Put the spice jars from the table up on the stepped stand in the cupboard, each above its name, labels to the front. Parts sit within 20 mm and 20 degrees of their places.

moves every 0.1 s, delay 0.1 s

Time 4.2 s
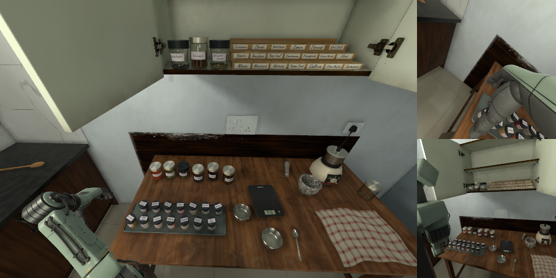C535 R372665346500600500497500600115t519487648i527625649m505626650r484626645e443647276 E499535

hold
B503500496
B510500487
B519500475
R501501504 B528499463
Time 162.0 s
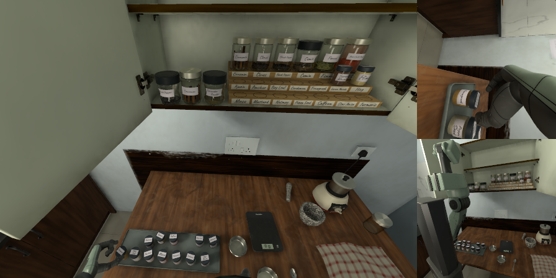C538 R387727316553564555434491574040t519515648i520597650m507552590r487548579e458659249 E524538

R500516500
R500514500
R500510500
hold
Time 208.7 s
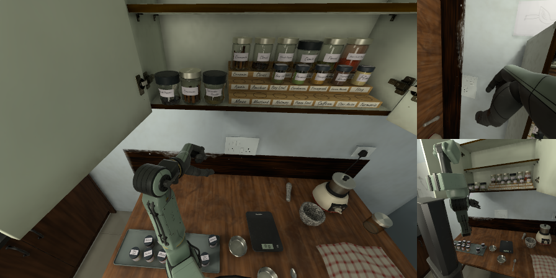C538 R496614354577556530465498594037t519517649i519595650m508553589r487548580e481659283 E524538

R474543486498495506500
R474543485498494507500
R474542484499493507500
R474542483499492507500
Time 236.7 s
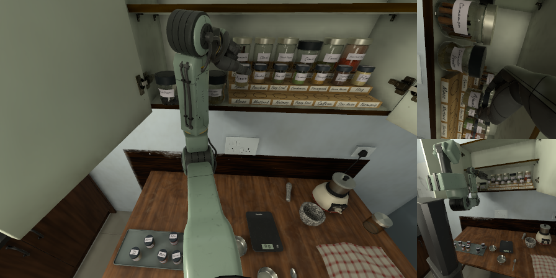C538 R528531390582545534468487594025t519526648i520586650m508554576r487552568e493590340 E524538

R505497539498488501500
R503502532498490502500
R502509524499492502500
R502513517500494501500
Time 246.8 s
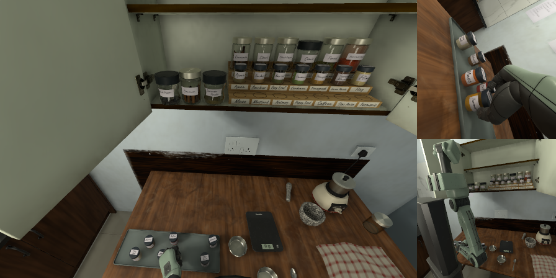C538 R459736312522584550435474571024t519526648i521587649m508553583r487548574e537664220 E524538

Rt503528493i504472493m500500496r500501497
R500499500t502522495i503479496r500501497
R500492500t502518496i502482496m500500497r500501497
R500483501t501516497i502485497m500501497
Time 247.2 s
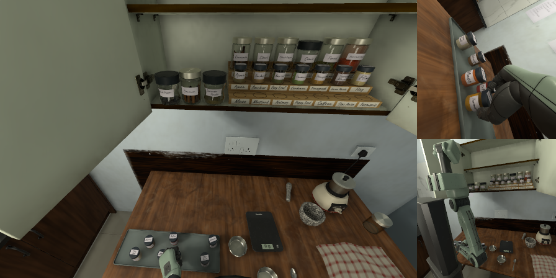C538 R459736312522584550435474571025t519526649i519587650m508553579r487549570e537664220 E524538

R502472505500501500500t501514497i502487497r500501498
R505464511500503500500t501516497i502486498r500502499
R508459520499505499500t501518496i502484497
R510457527499506499500t501522495i503480496
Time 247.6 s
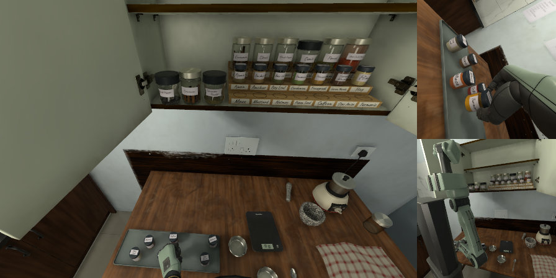C538 R460725315522584550436474573026t520525649i520587650m508554576r487551567e538663217 E524538

R512457531499506499500
R513459534499507499500t501521495
R514460535499507499500
R515460535499507498500
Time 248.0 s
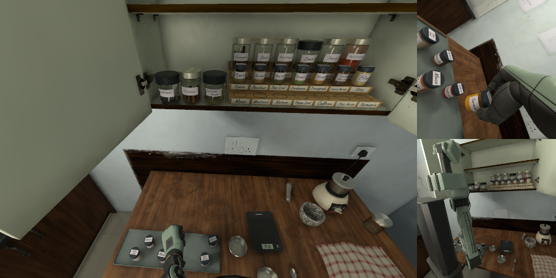C538 R466706327528585545443476579026t519525649i520587650m508554576r487552567e528665216 E524538

R518462534499507498500t501520496i502481496
R521463533499506499500
R524465528500505499500
R528467523501504499500
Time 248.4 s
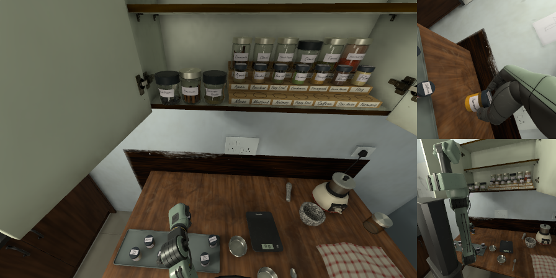C538 R474689342533585540451479584026t519525649i519587650m508554576r487552567e515669224 E524538

R534468518502502500500t501519496i503482496
R540467515502501501500i503483496
R543468512502500501500
R543469510502500500500i502482496
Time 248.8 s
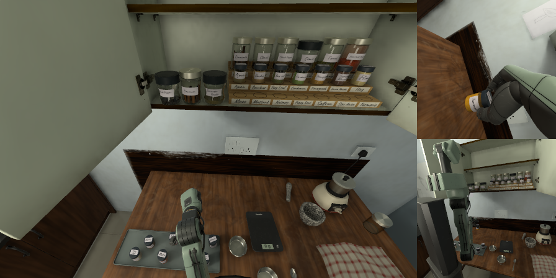C538 R488675351534585541454477586026t519525649i520587650m508554576r487552567e508671230 E524538

R544470508502500500500t501522495i502480496
R544470508
R544470507501500500500
R544469507t501521495
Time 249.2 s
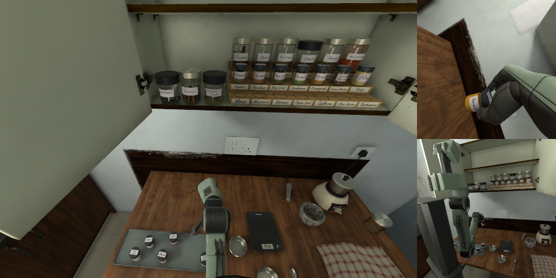C538 R508661355532584543453475585026t519525649i519587650m508554576r487552567e505671239 E524538

R544469506500500500500t501520496i503481496
R544468505t501519496i503482496
R543467504500500499500t501518496i503483496
R542466503
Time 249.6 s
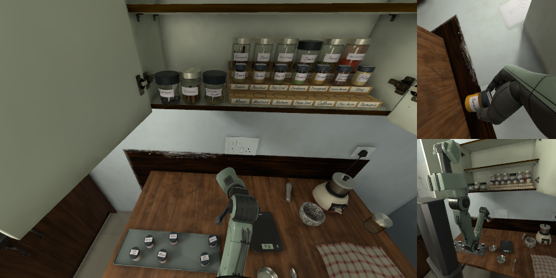C538 R527648358531584544453473584026t519525649i520587650m508554576r487552567e510670255 E524538

R542466503
R542465503t501521495i502482496
R541465502t501522495i502480496
R541464502t501523495
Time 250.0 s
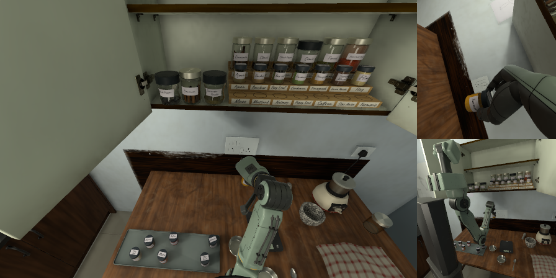C538 R545632359532584545452474584026t519525649i520586650m508554576r487552567e524664273 E524538

R540464502500500500500
R540464502t501521495
R540464502501501500500t501519496i503482496
R540463502t501517496i503483496
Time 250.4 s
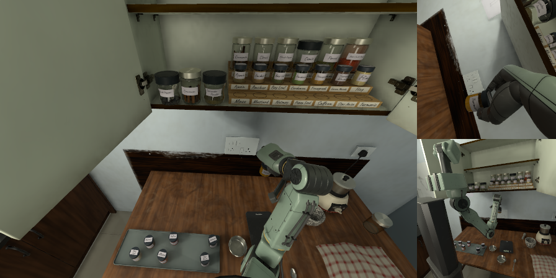C538 R563617360531584544452474584025t519526649i519587650m508554576r487552567e543653285 E524538

R539463502501500500500i502484497
R539462502502500499500
R538462502t501520496i502483496
R537461501501501500500
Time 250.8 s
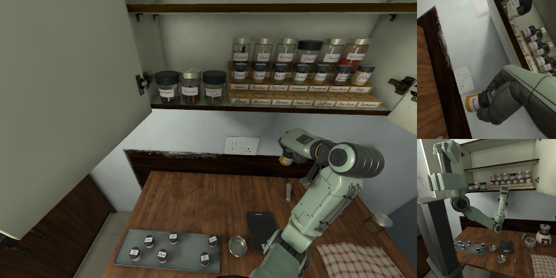C538 R581600361532583546452472583026t519525648i519587650m508554576r487552567e560639291 E524538

R536460501501501500500
R535460501
R534459500t501521495i503481496
R534458500t501522495i503480496
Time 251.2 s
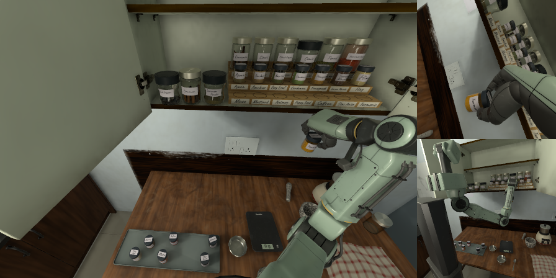C538 R597583362532583546453472583026t519525649i519587650m508554576r487552567e575622294 E524538

R533457501500501500500
R531456503t502522495
R528458505499502499500
R526462507t502520496i503481496
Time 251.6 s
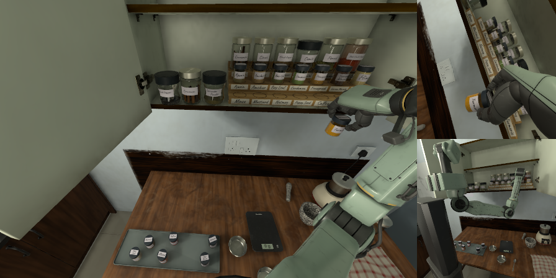C538 R612564362531583546453472584026t519525648i520587650m508554576r487552567e586602294 E524538

R521469508
R517477507500501499500i502482496
R510488504
R503496502
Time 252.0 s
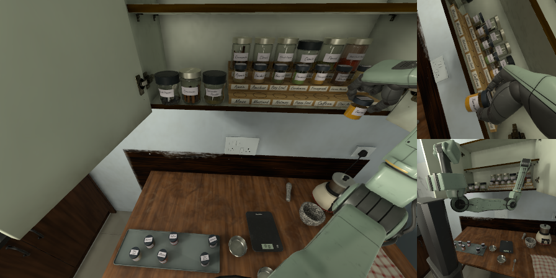C538 R622550365532584544454473585026t519525649i520587650m508554576r487552567e590585295 E524538

hold
Rt501519496i503483496
R500499500
R507491504
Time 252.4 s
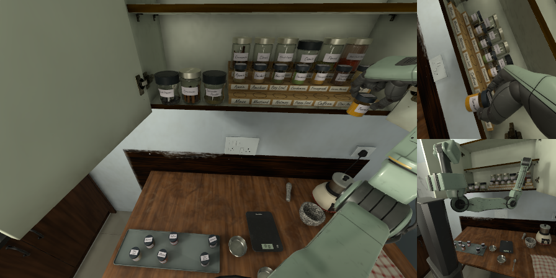C538 R623549366533584544455473585026t519525649i519587650m508554576r487552567e590584296 E524538

R515482510500501500500t501521495i502481496
R520477516t501523494i502479495
R523477521i503479495
R524481523500501499500
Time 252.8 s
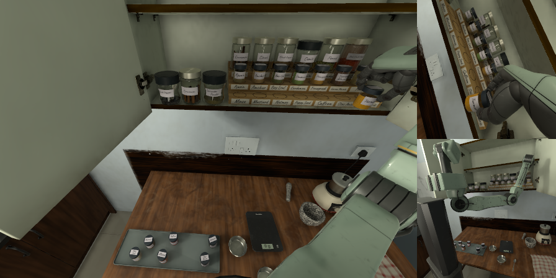C538 R628543370533584543455473585026t519525648i519586650m508554576r487552567e591574297 E524538

R522486524
R521490524500502499500t502523495
R519496524
R517503523501501499500
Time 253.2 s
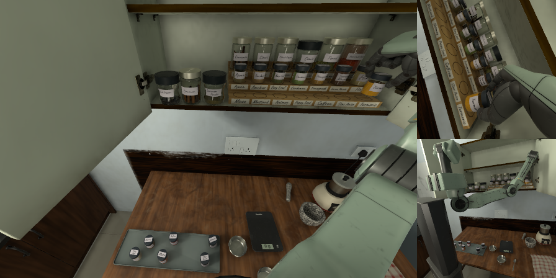C538 R638537380533584542456474586025t519526648i520587650m508554576r487552567e589557298 E524538

R514511519
R510516514
R506518508
R502515504
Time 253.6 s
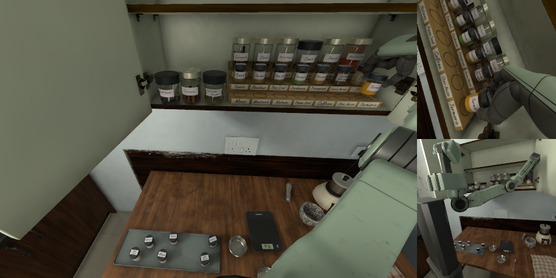C538 R645541388534584542457474586025t519525648i520587650m508554576r487552567e587549299 E524538

R500508501t502522495i502480496
hold
hold
R500500500
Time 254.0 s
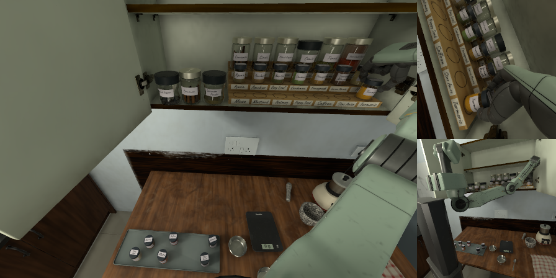C538 R645545389534584542457474586025t519526648i520587650m508554576r487552567e587554300 E524538

Rt502520496i503482496
Rt502518496i503483496
Rt501513498i502488498
Rt500504500i500496500
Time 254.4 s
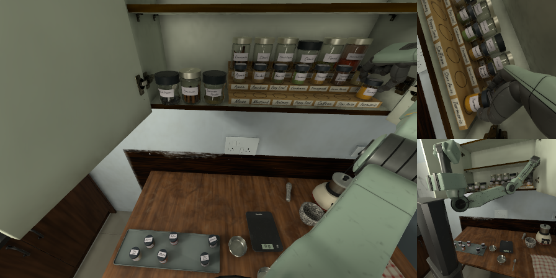C538 R645545389534584542457474586026t519526648i520587650m508554576r487552567e587554300 E524538

Rt500499500i499500500
Ri499500500
Rt500499500i500501500
hold
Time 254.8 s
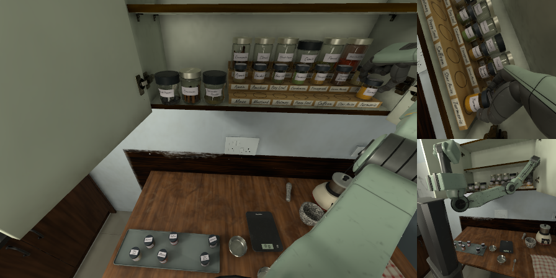C538 R645545389534584542457474586028t519523649i519589650m508554576r487552567e587554300 E524538

Rt500497500i500503500
Rt500493500i500507500m500499505r500498504
Rt500492500i500508500m500498508r500499506
Rt500495500i500505500m500499510r500499506
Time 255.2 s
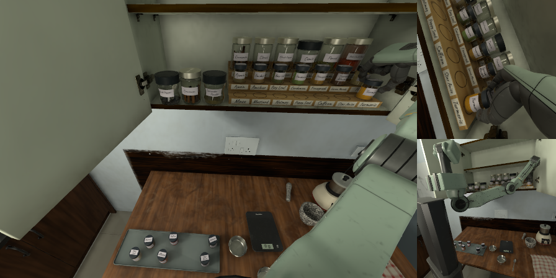C538 R645545389534584542457474586033t519521649i519592650m508553577r487552568e587554300 E524538

Rm500500508r500499507
Rm500501505
Rm500500503r500498505
Rm500500502
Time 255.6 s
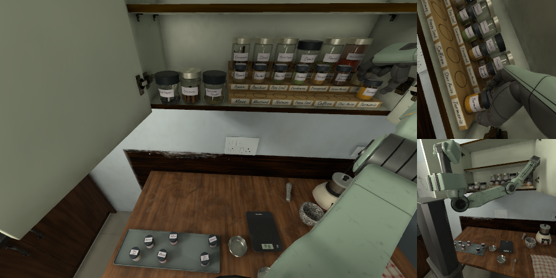C538 R645545389534584542457474586040t519516649i519597650m508552588r487550577e587554300 E524538

hold
hold
R493500496
R485500492
R480502488
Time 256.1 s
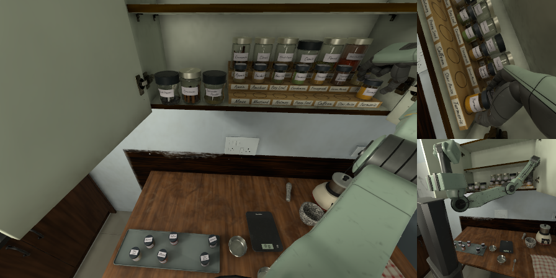C538 R644545388534584542457474586040t519515649i519597650m508552589r487548579e588556300 E524538

R477503484500500500500
R475506481501500499500
R475510478501499499500
R475513476500499499500
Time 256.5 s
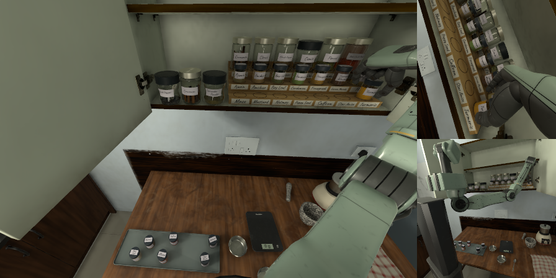C538 R635546382536583543457473586040t519515649i519597650m508552589r487548579e588571301 E524538

R475516474500499498500
R474520473501499498500
R473525473501500498500
R472530474500500497500
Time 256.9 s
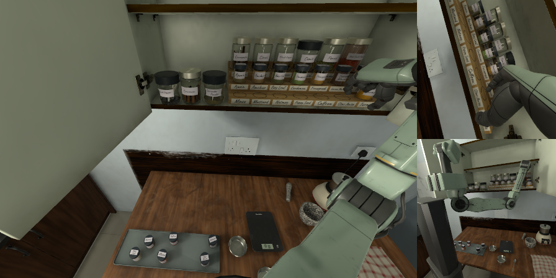C538 R624553371538580545455473585040t519515649i519597650m508552589r487548579e588589298 E524538

R471535478500500497500
R470540483500500496500
R470543487499500496500
R469545491499500496500
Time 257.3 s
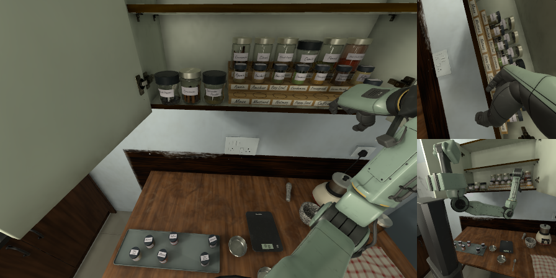C538 R611567361544577547454475585040t519515649i519597650m508552589r487548579e582609295 E524538

R469546494499501496500
R468546496498501496500
R468546497498501495500
R468545497498501495500
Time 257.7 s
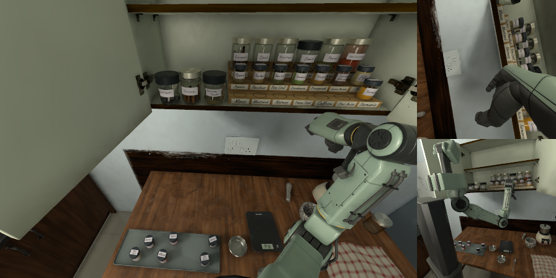C538 R598587358550574545454479586040t519515649i519597650m508552589r487548579e569630292 E524538

R467544498498502495500
R467544498498502495500
R466544498498502495500
R465543499497502494500
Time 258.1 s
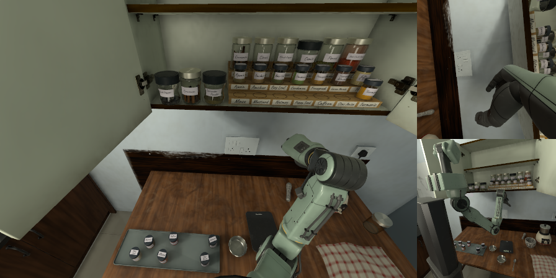C538 R584607357557570542454484588040t519515649i519597650m508552589r487548579e550649287 E524538

R465543499497502494500
R465542499497502494500
R464541499497502494500
R462540498497502494500
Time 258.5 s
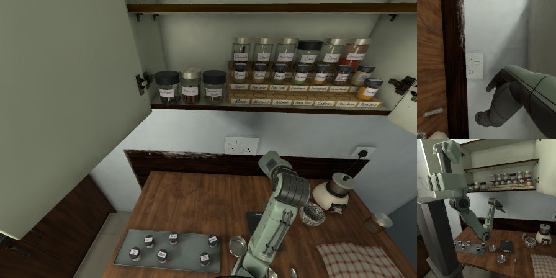C538 R569625356565567537456492590040t519515649i519597650m508552589r487548579e528662276 E524538

R461539496498502494500
R460537494498503494500
R459535492497503494500
R461531491497502494500
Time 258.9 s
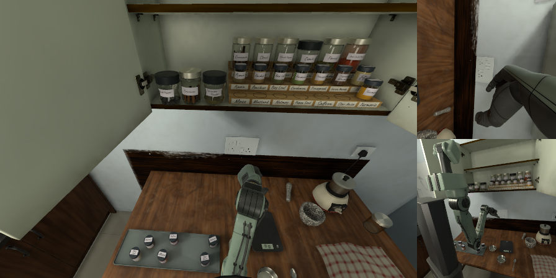C538 R553642354572561532460500592040t519515649i519597650m508552589r487548579e510670257 E524538

R462528489498501495500
R463526488499501495500
R464525487498501495500
R464524486498501495500
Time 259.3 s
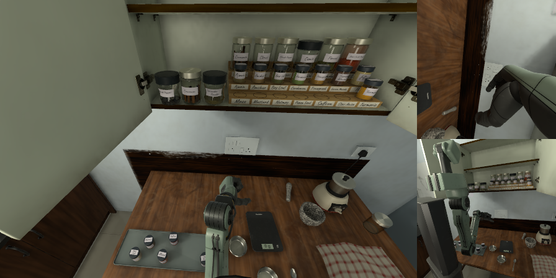C538 R536655349578556528463506593040t519515649i519597650m508552589r487548579e505671240 E524538

R464525486499501495500
R465526485499501495500
R466528483499500495500
R466530480500498496500
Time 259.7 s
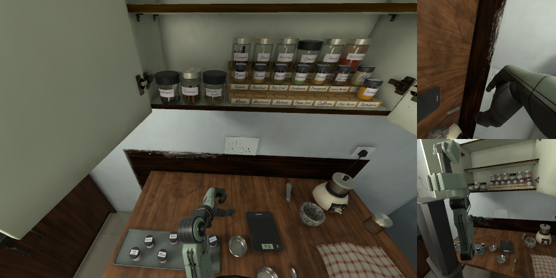C538 R520666343583549525465511593040t519515649i519597650m508552589r487548579e509671230 E524538

R470534477502496496500
R475538474503494496500
R480541472503492497500
R484544471504490498500
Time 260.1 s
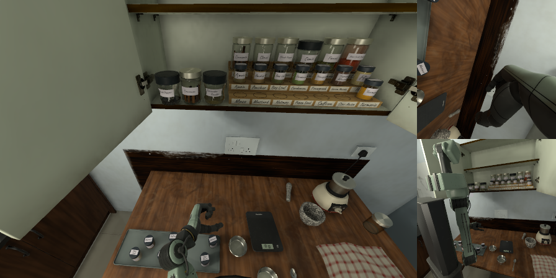C538 R507680333585542531461511592040t519515649i519597650m508552589r487548579e520668221 E524538

R488547472505488498500
R489549472505488498500
R490549474505488499500
R491549476505488499500
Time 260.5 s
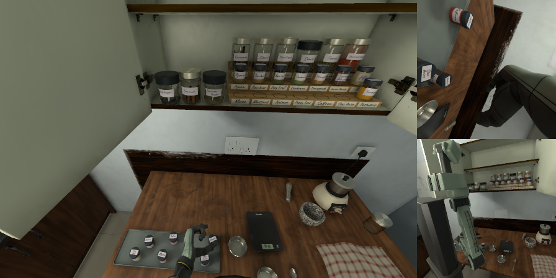C538 R500699321580535548447506584040t519515649i519597650m508552589r487548579e537663215 E524538

R492547479504489498500
R492542482504491498500
R493535486503493499500
R495526490502495500500
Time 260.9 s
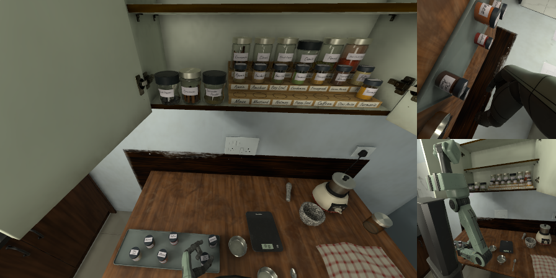C538 R496719312572528564433501574040t519515649i519597650m508552589r487548579e546661223 E524538

R498514494501497500500
hold
R500500500
hold
